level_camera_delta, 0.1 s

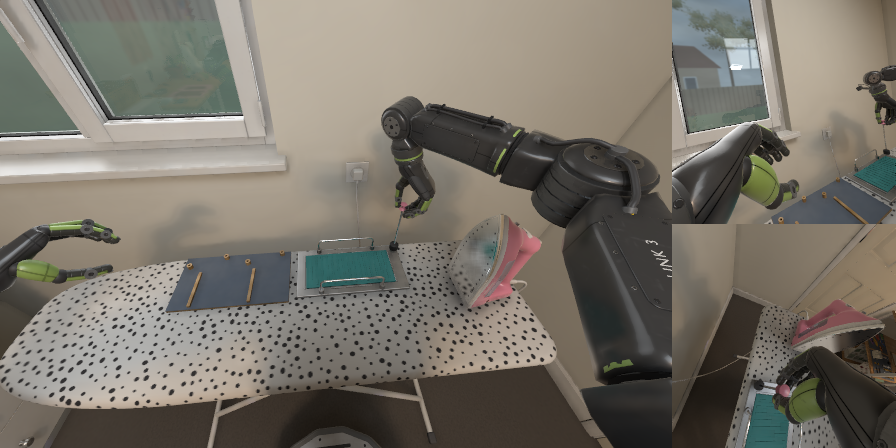R 171 393 488, -30 95 9, 91 31 -26, 11, tips 16 36 123, 21 63 126, 4 62 125, -13 57 121, -27 59 109. L -410 337 282, 64 63 44, -6 60 -79, 36, tips 15 -22 124, 21 -73 126, 4 -72 125, -13 -73 121, -28 -75 109. Base. Head -6 43. Camera 1433, 0 68 73, 100 0 0

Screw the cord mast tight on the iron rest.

R499499499499528499489t501508497i499492498m500497499r500500500 L499500500500500500501t500500500i500501499m500500500l500500500 B500500500 E499500
